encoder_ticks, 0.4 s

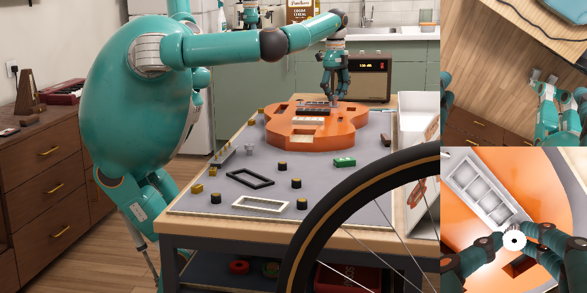R joints 112 26 -65 59 86 -98 13, 584 11 946, 0 -1 -100, 72 69 0, 14, tips 0 -17 145, 12 14 146, -12 13 147. L joints 75 139 -48 122 -54 85 -57, 289 452 1055, 0 0 -100, 34 -94 0, 126, tips 0 75 145, 12 -74 147, -12 -74 147. Torso joints 419. Base. Camera 468 -1771 1324, -14 95 -29, 99 13 -4
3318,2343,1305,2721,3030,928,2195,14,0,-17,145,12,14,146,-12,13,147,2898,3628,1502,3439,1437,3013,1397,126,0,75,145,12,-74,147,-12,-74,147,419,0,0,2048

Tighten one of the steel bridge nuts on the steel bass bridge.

3312,2342,1316,2720,3023,927,2784,0,0,3,136,12,3,141,-12,-1,141,2896,3626,1502,3439,1436,3012,1397,126,0,75,145,12,-74,147,-12,-74,147,420,0,0,2048
